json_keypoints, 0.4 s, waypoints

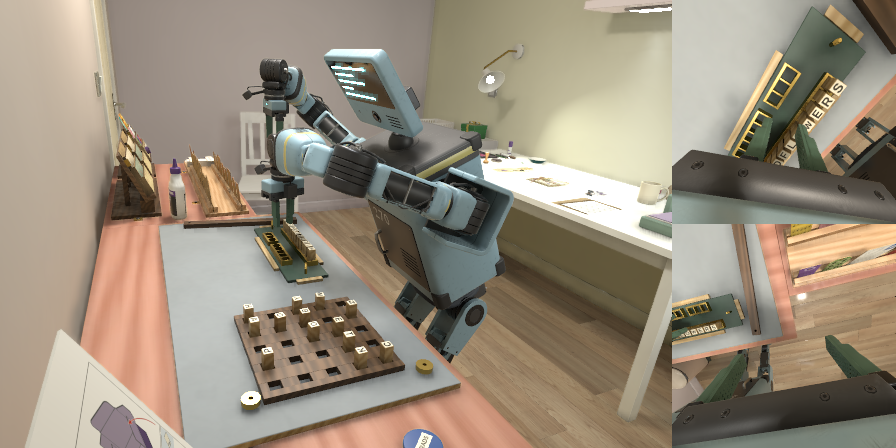R 365 -350 1257, 0 0 -100, 0 -100 0, 110. L 423 -52 1077, 0 0 -100, -95 -32 0, 33. Base. Camera 761 1087 1509, -38 -86 -35, -92 39 4
{"right": {"points": [365.3, -349.6, 1377.4, 365.3, -284.6, 1257.5, 365.3, -414.6, 1257.4]}, "left": {"points": [423.6, -51.5, 1197.2, 398.0, -60.4, 1077.3, 448.6, -43.2, 1077.1]}, "base": [0.0, 0.0, 0.000]}

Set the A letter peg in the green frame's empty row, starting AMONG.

{"right": {"points": [365.4, -350.7, 1377.4, 365.3, -285.6, 1257.5, 365.3, -415.6, 1257.4]}, "left": {"points": [458.4, 30.9, 1197.2, 442.0, 9.9, 1077.2, 474.3, 52.4, 1077.2]}, "base": [0.1, -0.4, 0.000]}
